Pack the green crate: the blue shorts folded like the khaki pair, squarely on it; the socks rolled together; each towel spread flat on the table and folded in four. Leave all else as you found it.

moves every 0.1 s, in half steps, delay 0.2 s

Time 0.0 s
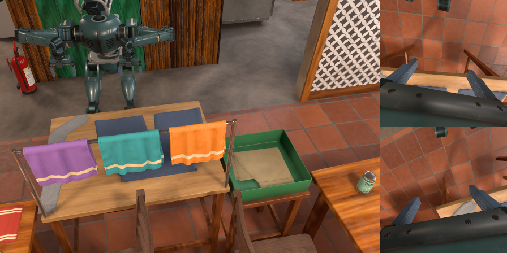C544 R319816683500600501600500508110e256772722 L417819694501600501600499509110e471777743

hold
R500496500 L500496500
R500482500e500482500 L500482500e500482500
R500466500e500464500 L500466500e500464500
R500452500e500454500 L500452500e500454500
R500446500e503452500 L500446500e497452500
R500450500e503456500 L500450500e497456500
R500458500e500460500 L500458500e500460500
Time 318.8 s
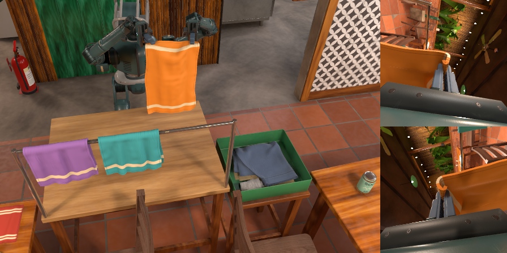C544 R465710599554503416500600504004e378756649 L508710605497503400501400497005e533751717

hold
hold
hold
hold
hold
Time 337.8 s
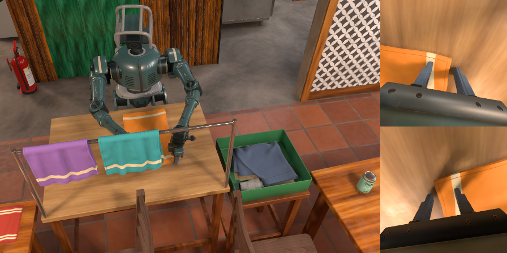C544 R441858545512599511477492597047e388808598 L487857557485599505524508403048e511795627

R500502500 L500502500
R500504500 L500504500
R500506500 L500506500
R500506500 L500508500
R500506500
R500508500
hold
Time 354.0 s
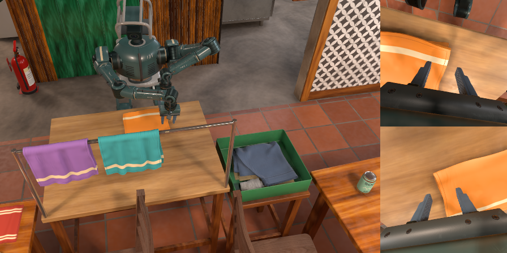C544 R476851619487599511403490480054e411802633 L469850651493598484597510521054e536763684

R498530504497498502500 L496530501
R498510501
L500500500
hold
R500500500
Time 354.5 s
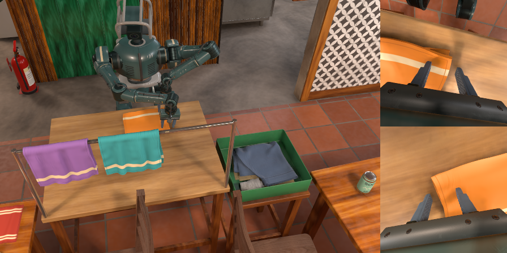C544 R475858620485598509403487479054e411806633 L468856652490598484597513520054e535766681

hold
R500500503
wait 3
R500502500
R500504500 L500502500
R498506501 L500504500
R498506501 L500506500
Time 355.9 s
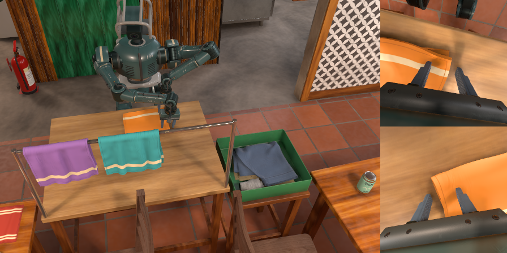C544 R475858620486599509403488479054e410806633 L468857652491598483597513520054e535766680

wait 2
R498504501501500502494 L499504498501498502494
R496504501500500503500 L496504498
R492504499501500504488 L492504499501500502492
R489504498499500506500 L492502499500500503500
R491504497499500506492 L492502499498500504494
R489504498500500507500 L492502499499500506500
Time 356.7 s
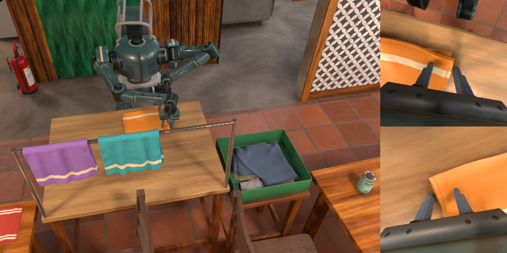C544 R474858620485598509403487479042e410806633 L467857651490598484597513520042e535766679

R491502497500500507493 L492502499499500506492
R491502497499500508500 L493504497499500506500
R492502499499500508494 L494502499499500506493
R492504499499502508500 L492502499499500508500
R492502499499502508495 L492504499499500508495
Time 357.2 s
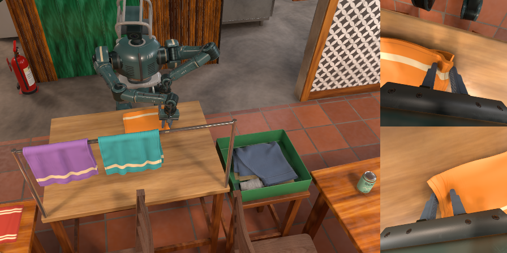C544 R472858620480598508404481479024e411806634 L465857651485597483596518520025e536768680

R491504497499500508500 L493504500499500508500
R492504499500500507494 L494504499499500506494
R492504499 L494504499
R492504499498500501494 L494504499500500500494
R492504499500500500500 L492504499
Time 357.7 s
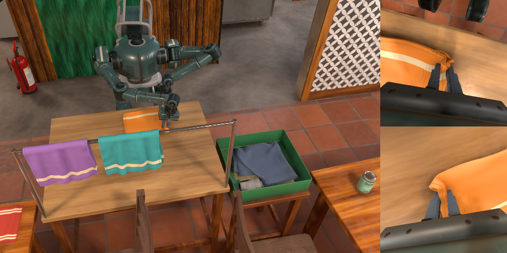C544 R471858619474596507405475480015e413805635 L464857651480596481595524520014e538769681

R494504499500500500493 L494504499500500500494
R496504498 L494504499
R496504498500500500494 L497504500501500502494
R496504498500500500494 L497504500500500500494
R497504500500500500494 L500504500500500500495
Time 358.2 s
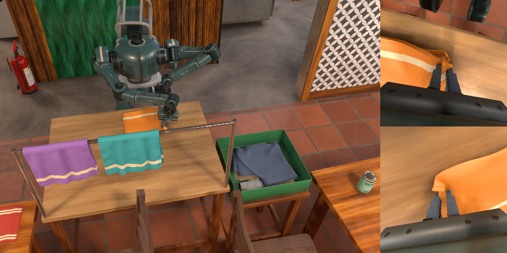C544 R470858619474596506405475480012e411805634 L462857650479596481595524520010e537769680

hold
hold
L498504501502500499500
hold
hold
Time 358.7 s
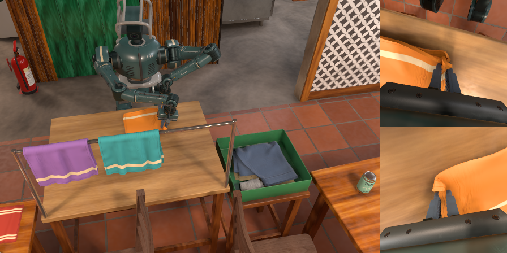C544 R469858619474596506405475480012e411805633 L462857650479596481595525520010e537769680

L500504500
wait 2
R496492498 L497494500
R493480497503500500500e495482496 L492482499
R488466496503500498500e482468488 L485468496500500497500
R479456495501500494500e470458485 L478458493
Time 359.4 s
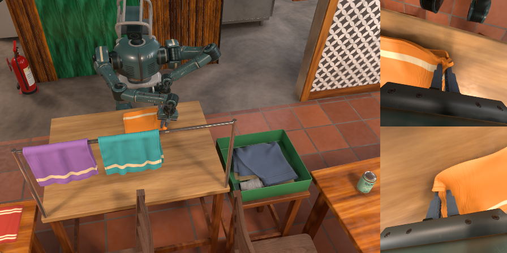C544 R468857619473596507405475480012e410804633 L462855650479596481595524520007e537768680

R471456493501500492500e454456479 L470456492501500494500
R467460491501500492500e452464480 L466460490501500492500
R463464489503500491500 L462464487502500489500
R459470490504500488500 L460470489504500488500
R456474489504500488500 L456474489502500486500
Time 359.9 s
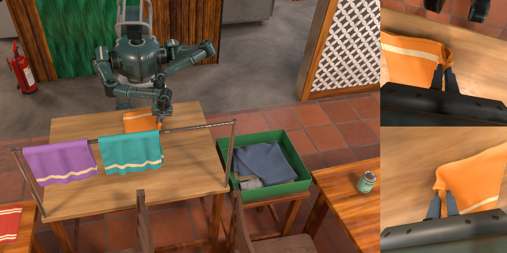C544 R461846617480598508404482480012e399795628 L454845648485597482596518520007e528761677

R453480489502500486500 L453478489502502486500
R452486487504500485500 L450486488502502486500e423478471
R452494487504500485500 L452494487503500483500
R452500487503500483500 L452500487503500483500
R450502488503500483500 L450502488503500483500
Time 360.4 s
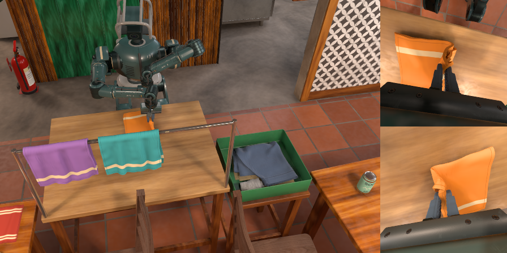C544 R449841614493599511402495479012e381795624 L442840645498599485598505520007e509756669

R450504488505500482500 L450502488503500483500
R452504487505500482500 L452504487502500482500
R455512488504500485500 L456512489503500483500
R458518488504500488500 L456518489502500486500
R464520491502500489500 L464520491502500489500
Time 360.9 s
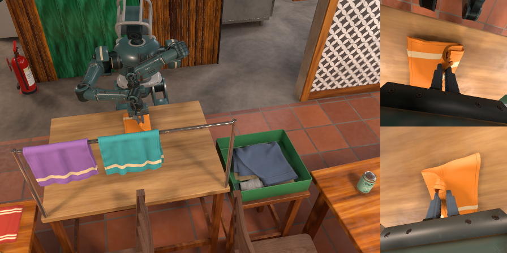C544 R437843610508599515403511479012e361800624 L430841642513598489597489520007e489757662

R474516494501500492500 L474516494501500492500
R486510498
L497504500
hold
hold
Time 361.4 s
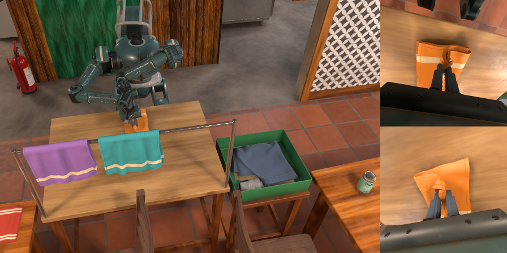C544 R431846609514598516404517480012e354804625 L424845640519598490596483520007e480760660

hold
hold
R489506495501500494500e482498505 L489504495501500494500e477502502
R478512493501502492500 L478512493501500492500e458510500
R473516492500502490500 L472516495501500492500
R477518494500500493500 L475518496501500492500
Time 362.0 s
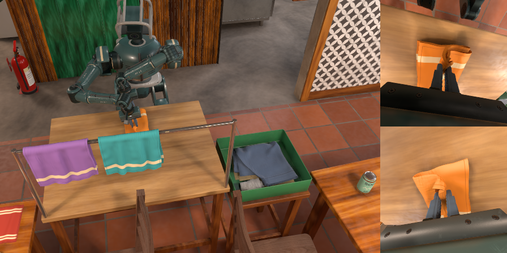C544 R429847608516597516404520480013e350804626 L422846639522597490596480520007e476761660

R479522495501500494500 L479520495e468530488
R481524497501500494500 L481522497501502494500e479538483
R489516498 L486516498e489528488
hold
L500500500
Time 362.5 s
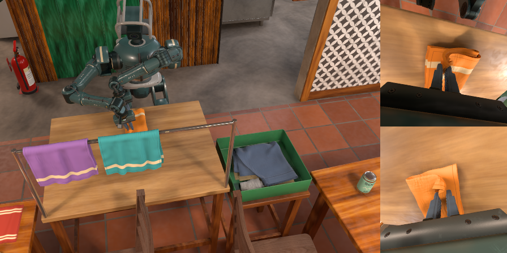C544 R424852607522596517405525481013e344807628 L416851638527596491595475519007e469768657

hold
hold
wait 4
R496498498500500503510 L494500499500498503508
R492498499500500507517 L489500498499498506523
R488498496499498508500 L484500499499498508500
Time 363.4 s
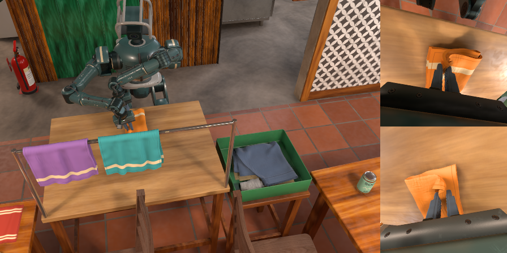C544 R424852607522596517405525481014e344807628 L416851638527596491595476519008e469768657

R483498497499498508517 L482498498499500508523
R478496496499500508500 L478496496499500508500
R475494496499500506522 L474494494499500506521
R475486496 L475486496
R479478495 L479478498
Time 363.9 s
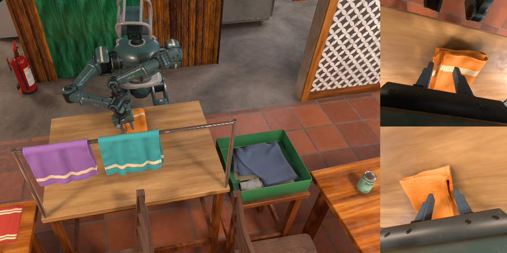C544 R420851606515598516404518480049e343805628 L412850637520598490596482521049e468769657

R488482496 L489482498
L496494498
hold
R501500502
R501500502500500500512 L500500500500500500513
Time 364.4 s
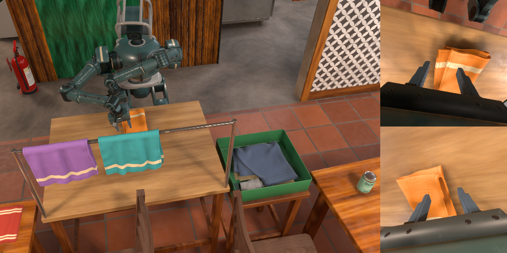C544 R416848605514598516404517479060e342804629 L408847636520598490596483521059e466769658

R505500504500500497500 L508502501500500497500
R512502506500502497512 L515504504499500496514
R512506506500502497500 L515508504
R509512506500500497500 L511512502500500497500
R508518504 L508518501
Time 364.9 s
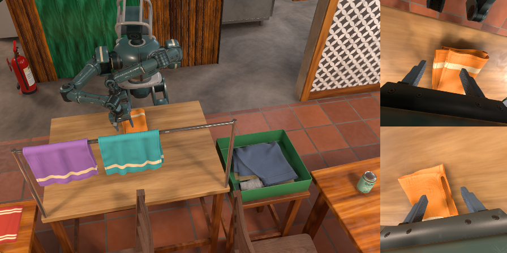C544 R418848606516597516404519480074e342805629 L410848637521597490596481521076e467769658

R507524503 L505524504e501518492
R507532503499500498500 L504528502500500497500e502530486
R501536502 L501528502500500497503e503538483
R500524500 L500518500
R500510500502500499500
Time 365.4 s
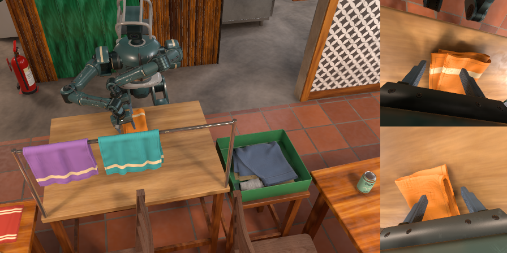C544 R419855607517597516404520480074e342808629 L412854638524597491596479521076e467774655

hold
hold
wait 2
L500502500
R500502500 L500504500
R501504502 L502506499
